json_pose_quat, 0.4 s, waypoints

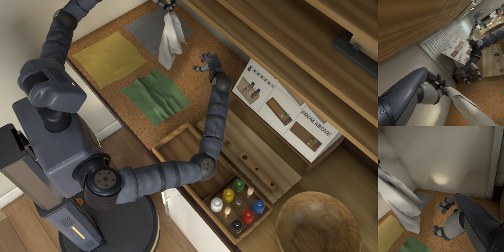R 639 107 152, -30 76 -58, 93 37 0, 39, tips 15 20 124, 23 74 125, 6 74 125, -10 41 66, -21 39 60. L 610 278 320, 30 -32 -90, -60 67 -44, 0, tips 19 -51 120, 28 -58 126, 6 -49 123, -10 -43 56, -22 -42 51. Base. Camera 67 -691 1332, 27 42 -87, 84 -55 0
{"right": {"position": [0.639, 0.107, 0.152], "rotation": [0.381, -0.498, -0.735, -0.257], "gripper": 0.039, "thumb": [0.015, 0.020, 0.124], "index": [0.023, 0.074, 0.125], "middle": [0.006, 0.074, 0.125], "ring": [-0.010, 0.041, 0.066], "little": [-0.021, 0.039, 0.060]}, "left": {"position": [0.610, 0.278, 0.320], "rotation": [0.082, -0.349, 0.910, -0.210], "gripper": 0.000, "thumb": [0.019, -0.051, 0.120], "index": [0.028, -0.058, 0.126], "middle": [0.006, -0.049, 0.123], "ring": [-0.010, -0.043, 0.056], "little": [-0.022, -0.042, 0.051]}, "base": [0.000, 0.000, 0.000]}

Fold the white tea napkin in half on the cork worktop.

{"right": {"thumb": [0.015, 0.021, 0.124], "index": [0.023, 0.073, 0.126], "little": [-0.021, 0.040, 0.060]}, "left": {"position": [0.610, 0.277, 0.321], "thumb": [0.019, -0.073, 0.107], "index": [0.020, -0.038, 0.118], "middle": [0.005, -0.038, 0.117], "ring": [-0.010, -0.042, 0.056], "little": [-0.022, -0.042, 0.050]}}
